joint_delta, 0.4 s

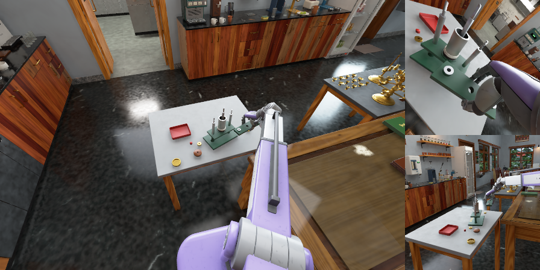R joints 32 82 165 33 -62 -64, 695 -279 157, 1 0 -100, 93 37 1, 46, tips 15 16 122, 23 77 123, 6 77 123, -8 29 64, -17 31 57. Torso joints 703. Base. Head -12 49. Camera 33 153 920, 64 -14 -76, -21 -98 0

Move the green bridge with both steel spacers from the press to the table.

R514438515522544447485t502530491i499484498m500484496r500500499l500500501 B500500500
